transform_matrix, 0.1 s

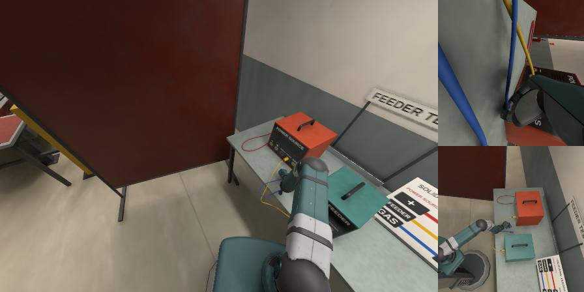R 684 -200 818, 41 -68 -60, 86 52 0, 3, tips 15 34 124, 16 60 125, 6 44 66. Base. Camera 19 188 1749, 67 13 -73, 19 -98 0
matrix: -0.312 0.857 0.411 0.684 0.516 0.516 -0.684 -0.200 -0.798 -0.001 -0.603 0.818; gripper: 0.003; thumb: 0.015 0.034 0.124; index: 0.016 0.060 0.125; middle: 0.006 0.044 0.066
base: 0.000 0.000 0.000

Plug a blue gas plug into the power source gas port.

matrix: -0.312 0.857 0.410 0.685 0.516 0.515 -0.684 -0.198 -0.798 -0.002 -0.603 0.833; gripper: 0.000; thumb: 0.019 0.065 0.110; index: 0.021 0.030 0.111; middle: 0.006 0.044 0.064
